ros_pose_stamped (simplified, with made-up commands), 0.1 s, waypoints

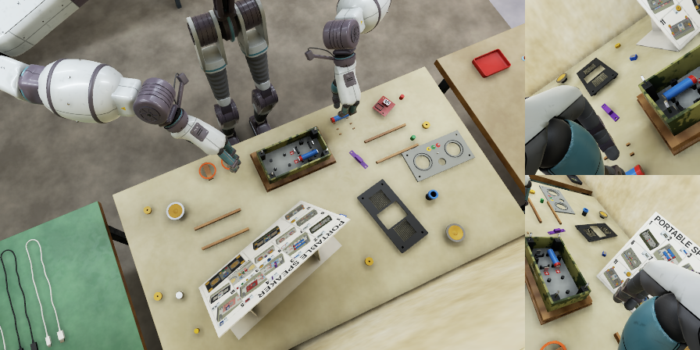R 440 -236 193, -1 1 -100, 82 57 -1, 119, tips 21 -14 152, 30 130 154, 6 130 155. L 422 204 78, 1 0 -100, -100 1 -1, 2, tips 22 -42 153, 24 -74 155, 9 -54 92. Base. Camera 861 -262 1185, -29 12 -95, 41 91 -1
right_pose: {position: {x: 0.4398, y: -0.2356, z: 0.1935}, orientation: {x: -0.465, y: -0.885, z: 0.000, w: 0.006}}
right_gripper: {position: 0.1190}
right_thumb: {thumb_x: 0.0213, thumb_y: -0.0135, thumb_z: 0.1519}
right_index: {index_x: 0.0299, index_y: 0.1296, index_z: 0.1536}
right_middle: {middle_x: 0.0058, middle_y: 0.1303, middle_z: 0.1545}
left_pose: {position: {x: 0.4225, y: 0.2042, z: 0.0780}, orientation: {x: -0.704, y: 0.710, z: -0.005, w: 0.005}}
left_gripper: {position: 0.0018}
left_thumb: {thumb_x: 0.0217, thumb_y: -0.0418, thumb_z: 0.1533}
left_index: {index_x: 0.0243, index_y: -0.0738, index_z: 0.1554}
left_middle: {middle_x: 0.0089, middle_y: -0.0540, middle_z: 0.0923}
base: {forward: 0.0000, left: 0.0000, turn_left: 0.000}

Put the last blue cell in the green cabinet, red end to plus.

right_pose: {position: {x: 0.4399, y: -0.2360, z: 0.1923}, orientation: {x: -0.469, y: -0.883, z: 0.001, w: 0.003}}
right_thumb: {thumb_x: 0.0213, thumb_y: -0.0134, thumb_z: 0.1520}
right_index: {index_x: 0.0300, index_y: 0.1295, index_z: 0.1536}
right_middle: {middle_x: 0.0057, middle_y: 0.1302, middle_z: 0.1545}
left_pose: {position: {x: 0.4103, y: 0.2269, z: 0.0575}, orientation: {x: -0.700, y: 0.714, z: 0.006, w: -0.001}}
left_gripper: {position: 0.0021}
left_thumb: {thumb_x: 0.0216, thumb_y: -0.0414, thumb_z: 0.1534}
left_index: {index_x: 0.0243, index_y: -0.0740, index_z: 0.1554}
left_middle: {middle_x: 0.0089, middle_y: -0.0541, middle_z: 0.0925}
base: {forward: 0.0004, left: -0.0003, turn_left: 0.000}
